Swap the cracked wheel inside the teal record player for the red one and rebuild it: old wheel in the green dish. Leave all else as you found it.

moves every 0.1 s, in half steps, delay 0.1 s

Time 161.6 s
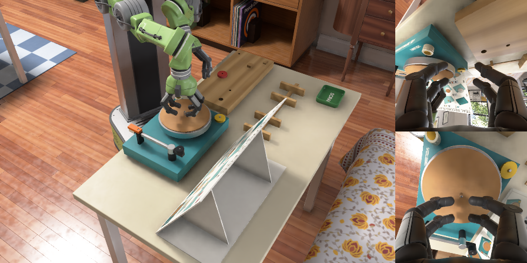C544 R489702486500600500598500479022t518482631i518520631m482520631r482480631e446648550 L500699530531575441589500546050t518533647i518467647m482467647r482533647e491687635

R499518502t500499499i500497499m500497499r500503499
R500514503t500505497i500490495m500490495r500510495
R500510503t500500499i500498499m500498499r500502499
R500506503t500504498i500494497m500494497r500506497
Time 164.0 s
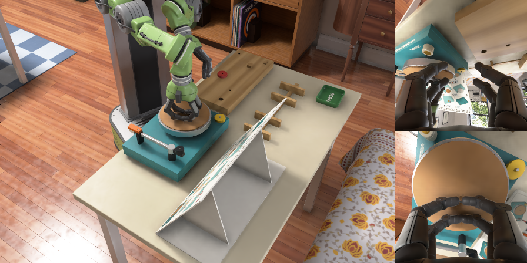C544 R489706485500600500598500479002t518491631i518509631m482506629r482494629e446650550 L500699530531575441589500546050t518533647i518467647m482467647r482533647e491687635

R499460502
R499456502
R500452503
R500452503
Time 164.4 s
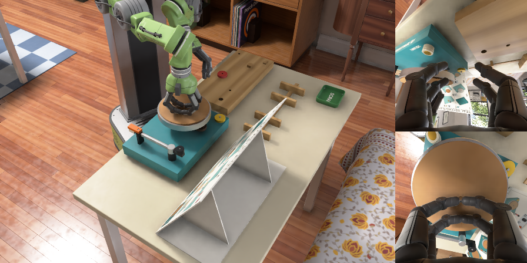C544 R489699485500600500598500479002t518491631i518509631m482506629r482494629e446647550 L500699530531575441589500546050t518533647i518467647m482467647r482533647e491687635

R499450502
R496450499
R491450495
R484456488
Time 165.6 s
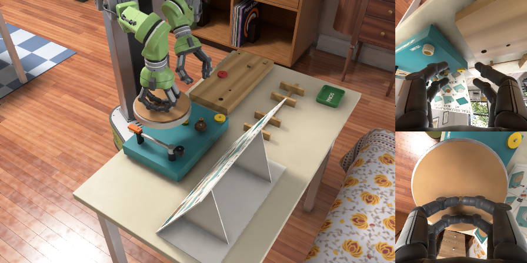C544 R472683468499600500598501479002t518491631i518509631m482506629r482494629e441632538 L500699530531575441589500546050t518533647i518467647m482467647r482533647e491687635

R455496460
R465496467
R473494476
R481494485
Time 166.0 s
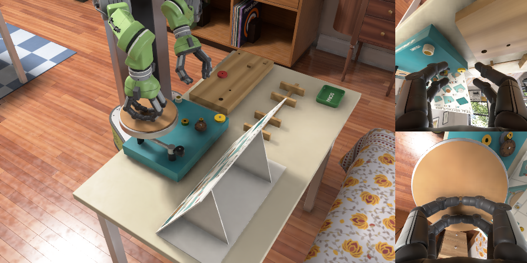C544 R463683459500600501598501479002t518491631i518509631m482506629r482494629e437628532 L500699530531575441589500546050t518533647i518467647m482467647r482533647e491687635

R489494494
R494494498
R498494503
hold
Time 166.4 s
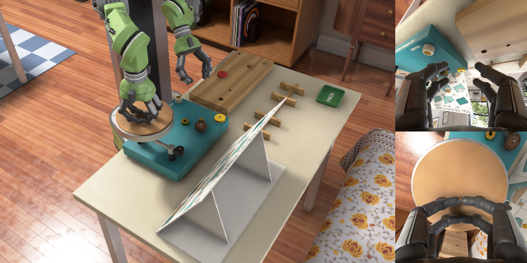C544 R461683456500600500598500479002t518491631i518509631m482506629r482494629e436627530 L500699530531575441589500546050t518533647i518467647m482467647r482533647e491687635

hold
hold
hold
R501494506
R501492508
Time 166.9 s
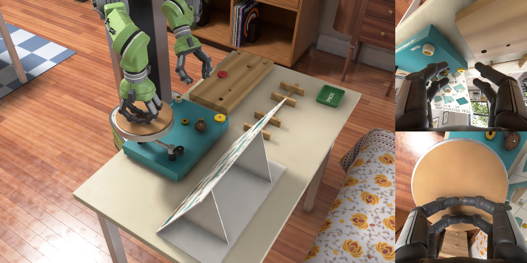C544 R461683457500600500598500479002t518491631i518509631m482506629r482494629e436627530 L500699530531575441589500546050t518533647i518467647m482467647r482533647e491687635

hold
hold
hold
L499498494
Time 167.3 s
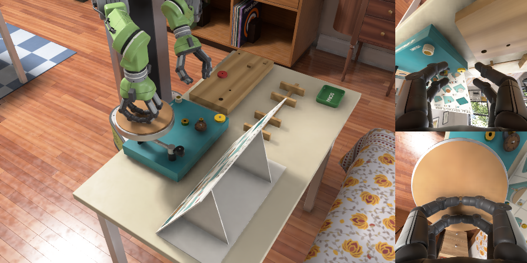C544 R461683457500600500598500479002t518491631i518509631m482506629r482494629e436627530 L500699530531575441589500546050t518533647i518467647m482467647r482533647e491687635

L500500484
L502500468
L503500451
L502502433
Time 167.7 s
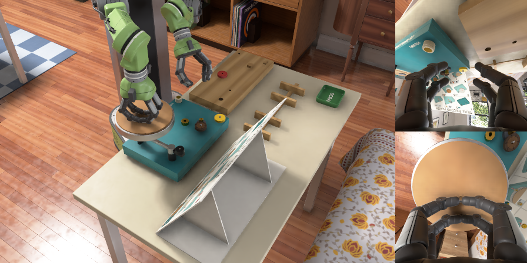C544 R461683457500600500598500479002t518491631i518509631m482506629r482494629e436627530 L500699525531575441589500546050t518533647i518467647m482467647r482533647e490686632

R499496504 L502502420
L501502412
L502502410
L502502410
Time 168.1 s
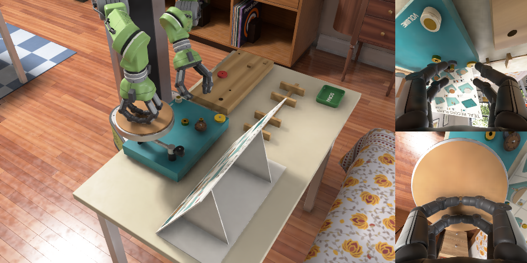C544 R461683457500600500598500479002t518491631i518509631m482506629r482494629e436627530 L500700507531575442588500547050t518533647i518467647m482467647r482533647e489681618

L501500414
L501498427
L501498444497502500500
L500498462
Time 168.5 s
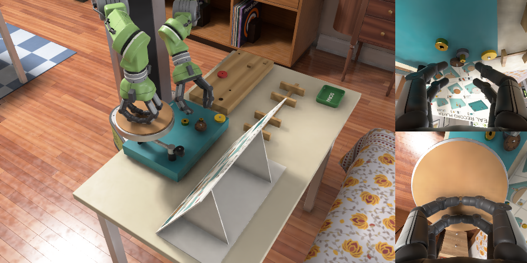C544 R461683457500600500598500479002t518491631i518509631m482506629r482494629e436627530 L501701490531575442588499547050t518533647i518467647m482467647r482533647e488673603

L500498477
hold
L500498500
hold
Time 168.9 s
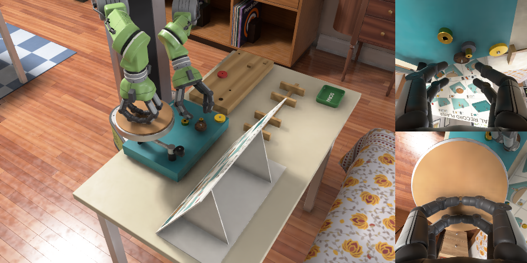C544 R461683457500600500598500479002t518491631i518509631m482506629r482494629e436627530 L501701485531574441589500546050t518533647i518467647m482467646r482533647e488670598

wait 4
L502496504
hold
hold
hold
L504504498
L509510492
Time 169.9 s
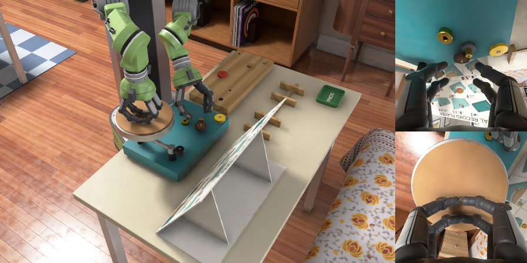C544 R461683457500600500598500479002t518491631i518509631m482506629r482494629e436627530 L501701485531574441589500546050t518533647i518467647m482467647r482533647e488670598

L515516484
L516520480
L512522484
L507520491t500497500i500503500m500503500r500497500
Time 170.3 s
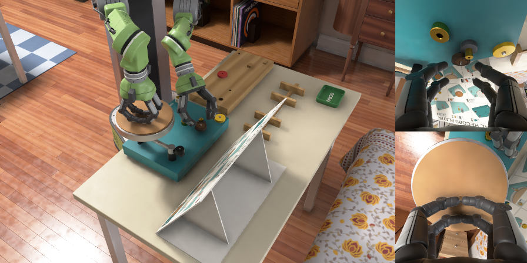C544 R461683457500600500598500479002t518491631i518509631m482506629r482494629e436627530 L504705481531574441589500546050t518533647i518467647m482467647r482533647e489668595

L505514497t500491500i500508500m500508500r500492500
L503508500t500497500i500502500m500502500r500498500
L502502501t500495499i500508499m500508499r500492499
Lt500490497i500515496m500515496r500485496
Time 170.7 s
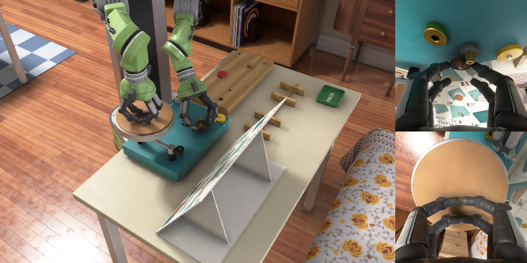C544 R461683457500600500598500479002t518491631i518509631m482506629r482494629e436627530 L505708479531574441589500546040t518528647i518472647m482472647r482528647e490667594

Lt500485495i500522493m500522493r500478493
Lt500487496
Lt500486496i500522493m500511497r500489497
Lm500504499r500496499
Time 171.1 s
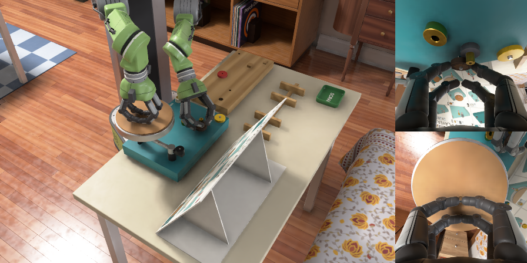C544 R461683457500600500598500479002t518491631i518509631m482506629r482494629e436627530 L505709479531574441589500546034t518525646i518475646m482492640r482508640e490667594

Lm500501500r500499500
Lm500501500r500499500
hold
L502494504
L501488506
L501478506
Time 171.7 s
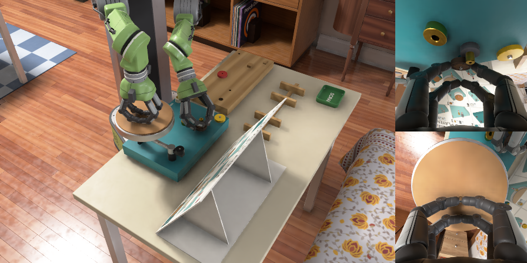C544 R461683457500600500598500479002t518491631i518509631m482506629r482494629e436627530 L505708479531574441589500546034t518524646i518474646m482493641r482507641e490667594

L505470507
L518466512500496500500
L537468521500492500500
L556472532500488500500
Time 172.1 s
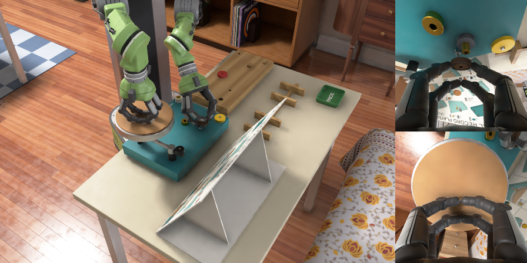C544 R461683457500600500598500479002t518491631i518509631m482506629r482494629e436627530 L507703480532574441588500548034t518524646i518474646m482493641r482507641e490667594

L573478540500486500500
L585484544500484500500
L589490545500482500500
L592500548500480500500
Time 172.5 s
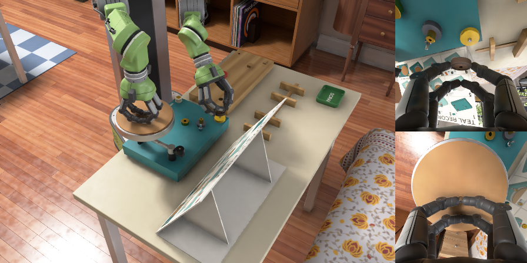C544 R461683457500600500598500479002t518491631i518509631m482506629r482494629e436627530 L523699488537574445583500556034t518524646i518474646m482493641r482507641e495670598

L592506548500480500500
L591510549501480498500
L591508546501480498500
Ri500484488 L591510546500480500500
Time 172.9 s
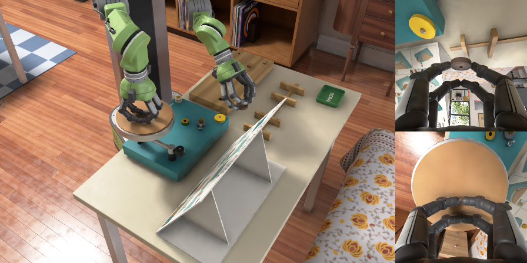C544 R461683457500600500598500479002t518491631i518509631m482506629r482494629e436627530 L542701497545574451574500567034t518524646i518474646m482493641r482507641e501673602

L592510548498480499500
L591510549498480499500
L591510549500480500500
L592510548500480500500
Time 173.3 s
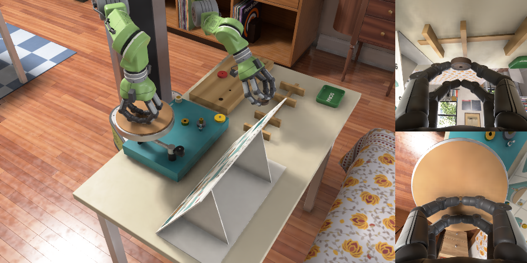C544 R461683457500600500598500479002t518491631i518509631m482506629r482494629e436627530 L561703507551574457564501577034t518524646i518474646m482493641r482507641e507675606

L592512548501480498500
L591510546501480498500
L591510546500480500500
L591510549500480500500
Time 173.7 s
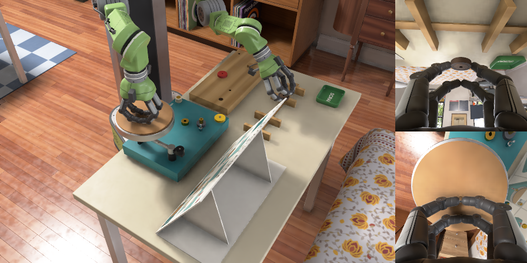C544 R461683457500600500598500479002t518491631i518509631m482506629r482494629e435627530 L581706516557574465553500585033t518524646i518474646m482493641r482507641e514675608

L591510549498480499500
L590510548498480499500
L591510546500482500500
L591510546500482500500
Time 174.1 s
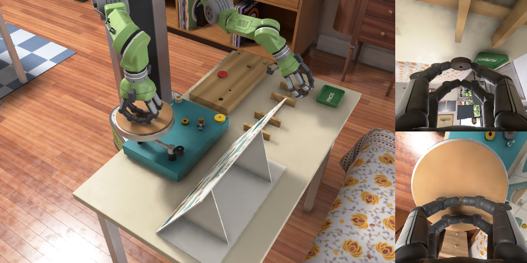C544 R461683457500600500598500479002t518491631i518509631m482506629r482494629e435627530 L600708525561574473540500592033t518524646i518475646m482493641r482507641e521674608

L590510548500482500500
L581508543501484498500
L570504537500486497500
L549504528498490499500
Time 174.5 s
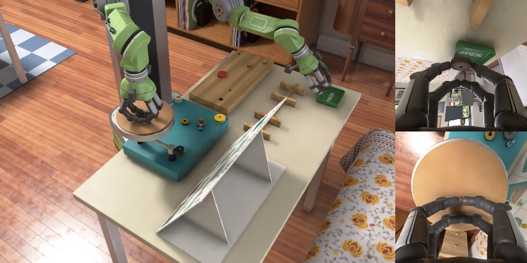C544 R461683457500600500598500479002t518491631i518509631m482506629r482494629e435627530 L618711534564574481529500596033t518524646i518475646m482493641r482507641e530670608

L531502519500494500500
L513498510
hold
hold
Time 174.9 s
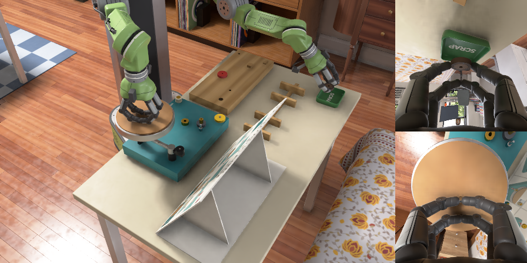C544 R461683457500600500598500479002t518491631i518509631m482506629r482494629e435627530 L624712537565574483525500597033t518524646i518475646m482493641r482507641e534667607

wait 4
L499498502
hold
L498498503
L498498503
L500500503
L505504504
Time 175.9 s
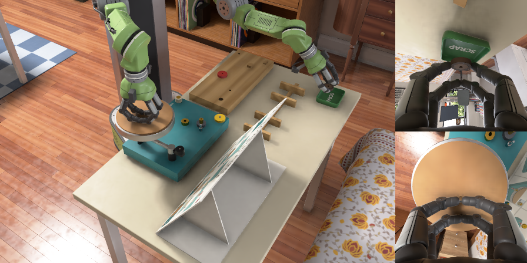C544 R461683457500600500598500479002t518491631i518509631m482506629r482494629e435627530 L624712537565574483525500597033t518524646i518475646m482493641r482507641e534667607

L512512504
L519520505
L522528505
L513528506
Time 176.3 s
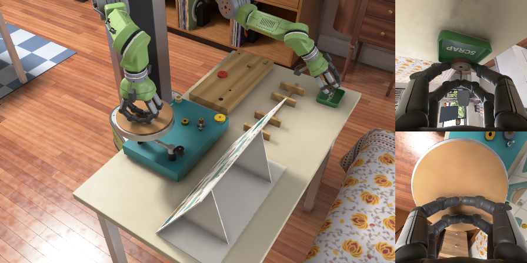C544 R461683457500600500598500479002t518491631i518509631m482506629r482494629e435627530 L627716537565574484525500597033t518524646i518475646m482493641r482507641e536666607

L505522504
L499516504
L498508503t500490497i500517495
L498504503t500496499i500506499m500501500r500499500
